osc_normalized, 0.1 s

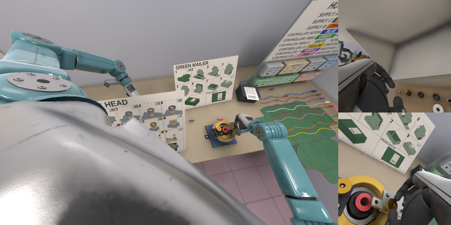R 519 -80 100, 0 0 -100, 89 45 0, 9, tips 14 30 107, 18 64 107, 6 44 66. L 282 460 106, 0 0 -100, 4 100 0, 11, tips 17 -28 107, 18 -66 107, 6 -44 74. Base. Head 39 58. Camera 86 43 674, 41 33 -85, 63 -78 0

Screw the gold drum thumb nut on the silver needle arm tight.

[-0.002, 0.000, 0.006, 0.002, -0.001, 0.044, 1.00, -0.012, -0.050, 0.025, -0.006, 0.044, 0.019, 0.000, 0.000, 0.000, 0.000, 0.000, 0.000, 0.000, 0.000, 0.000, 0.76, 0.000, 0.000, 0.000, 0.000, 0.000, 0.000, 0.000, 0.000, 0.000, 0.000, 0.000, 0.000, 0.000, 0.000]
